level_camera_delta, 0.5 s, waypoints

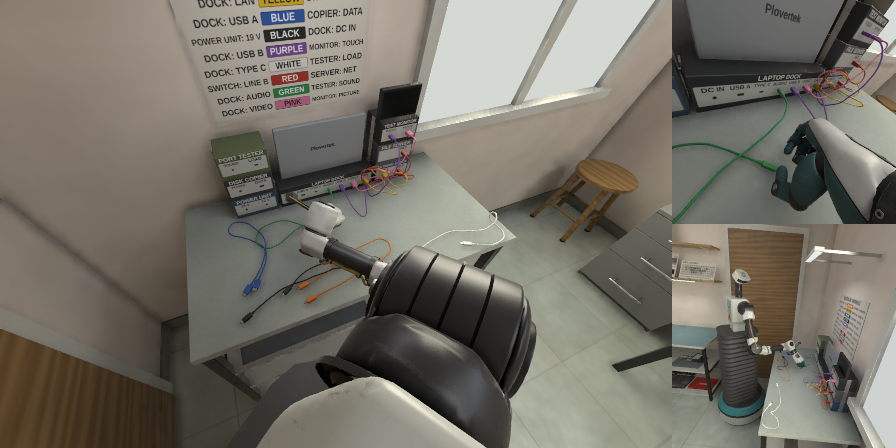R -45 662 570, -26 95 15, 48 0 88, 9, tips 17 30 107, 18 64 108, 7 43 74, -10 40 66, -22 40 59. Base. Head -56 48. Camera 1496, 1 75 66, 100 -1 0

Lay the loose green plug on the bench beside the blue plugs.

R479536509500495499499t501500499i500500500m500500500r500500500l500500500 B500500500
